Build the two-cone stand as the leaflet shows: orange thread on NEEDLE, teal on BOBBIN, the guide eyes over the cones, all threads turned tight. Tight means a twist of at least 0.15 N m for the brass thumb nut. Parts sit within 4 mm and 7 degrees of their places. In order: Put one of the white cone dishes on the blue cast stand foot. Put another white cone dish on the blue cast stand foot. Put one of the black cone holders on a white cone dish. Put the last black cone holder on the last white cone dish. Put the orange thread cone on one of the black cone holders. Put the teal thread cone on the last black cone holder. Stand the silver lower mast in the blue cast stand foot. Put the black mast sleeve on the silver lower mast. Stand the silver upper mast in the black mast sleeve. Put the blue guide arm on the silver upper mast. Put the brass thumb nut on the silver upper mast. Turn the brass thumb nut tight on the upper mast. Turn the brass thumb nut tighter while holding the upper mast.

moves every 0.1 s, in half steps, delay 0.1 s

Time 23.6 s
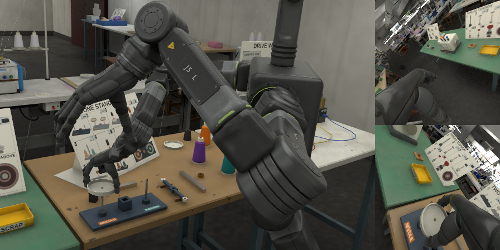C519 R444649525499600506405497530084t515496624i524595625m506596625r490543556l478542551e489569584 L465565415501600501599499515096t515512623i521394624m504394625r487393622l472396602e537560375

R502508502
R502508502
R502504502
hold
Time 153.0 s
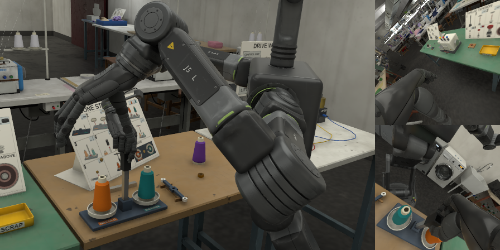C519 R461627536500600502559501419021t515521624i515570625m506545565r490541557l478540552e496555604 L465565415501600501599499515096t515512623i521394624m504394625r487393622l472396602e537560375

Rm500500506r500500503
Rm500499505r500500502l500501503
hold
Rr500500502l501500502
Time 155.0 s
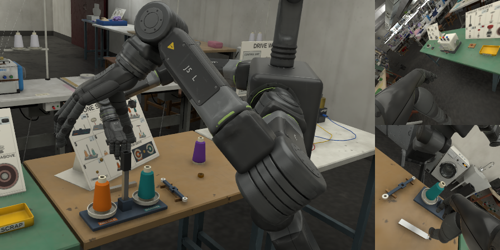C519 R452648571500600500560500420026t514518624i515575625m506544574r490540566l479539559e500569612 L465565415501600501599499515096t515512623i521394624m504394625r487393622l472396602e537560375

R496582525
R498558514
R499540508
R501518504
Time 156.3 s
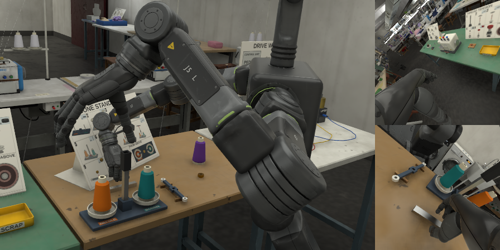C519 R451671576501600500560499420021t515521624i516572625m506544574r490540566l479539559e498585603 L465565415501600501599499515096t515512623i521394624m504394625r487393622l472396602e537560375

R502520502t500501500i500499500m500500501r501500500l500499500
Rt500506499i500494499m500500499r500500499l500500499
Rt499496501i499503501m500500501r500500501l501500501
R502500502t500497501m500500501
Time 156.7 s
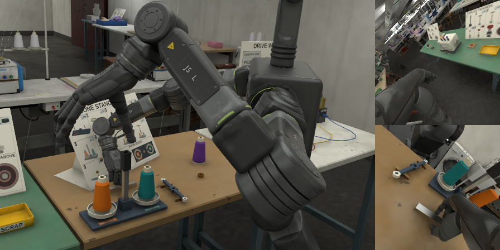C519 R450675576500600500560500420014t515526624i516568625m506543573r490540565l478539559e498589599 L465565415501600501599499515096t515512623i521394624m504394625r487393622l472396602e537560375

Ri500504501
Ri500504500
Rt500506500i500496500
hold
hold
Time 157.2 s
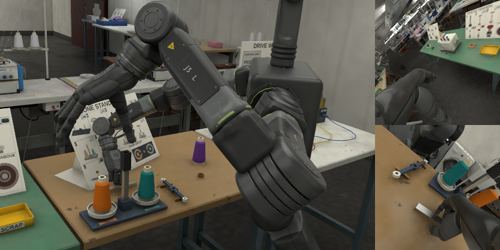C519 R450675576500600500560500420016t515525625i515569625m506543574r490540566l479539559e498589600 L465565415501600501599499515096t515512623i521394624m504394625r487393622l472396602e537560375

Rt500505500i500495500
Rt500505500i500495500
Ri500494500
Rt500505500i501494500
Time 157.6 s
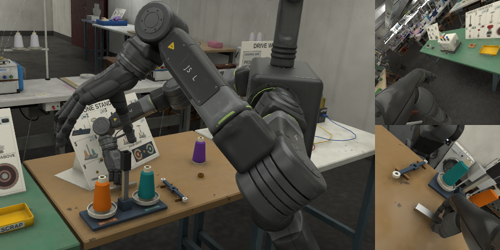C519 R451675576500600500560500420007t515532625i515564626m506543574r490540566l479539559e498589600 L465565415501600501599499515096t515512623i521394624m504394625r487393622l472396602e537560375

Rt500505500i501493500
Rt500500499
Rt500505498i501492497m500500499
Rt501511496i502488495m500500497r500500498l500500498
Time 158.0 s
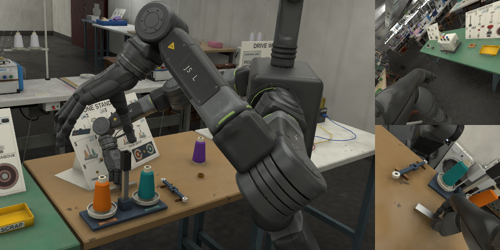C519 R451674576500600500560500420004t515533625i515561627m506543574r490540566l479539559e498589600 L465565415501600501599499515096t515512623i521394624m504394625r487393622l472396602e537560375

Rt501517495i502486494r500500497
Rm500500497l500500497
Rm500500497r500500497
Rt502514495m500500497r500500497l501501498
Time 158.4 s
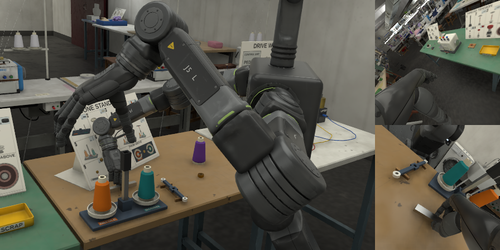C519 R451675576500600500560500420003t515534624i516559625m506544571r490540563l479539557e498589600 L465565415501600501599499515096t515512623i521394624m504394625r487393622l472396602e537560375

Rm500500497r500500497l501501498
hold
R502498502m500500497r500500497l500500498
R502480502
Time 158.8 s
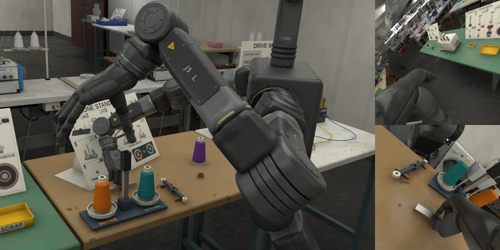C519 R451675576500600500560500420003t515534624i516559625m507544568r490540560l479540554e498589600 L465565415501600501599499515096t515512623i521394624m504394625r487393622l472396602e537560375

R500460502498500502500m500500497r500501498l500500498e500464524
R500436498493500509500
R503424493487500518500t501515495m500501497r499501499l500501498
R506416489479500525500
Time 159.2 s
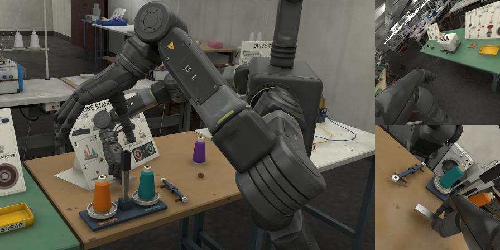C519 R450667575497600498560500420003t515534624i516559625m507544565r491541558l479540552e499583604 L465565415501600501599499515096t515512623i521394624m504394625r487393622l472396602e537560375

R508416485476500530500t502515495r499501499
R507418481475500534500
R507424479475500534500
R505428479475500534500r500502499l500501500
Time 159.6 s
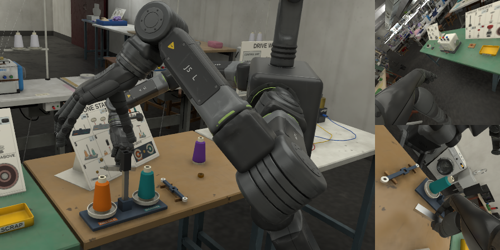C519 R450652572477596483560500420003t515534624i516560625m507545563r490541557l478541551e507574620 L465565415501600501599499515096t515512623i521394624m504394625r487393622l472396602e537560375

R507432481474500532500
R507434481475500534500
R507438479475500534500
R507438477475500534500
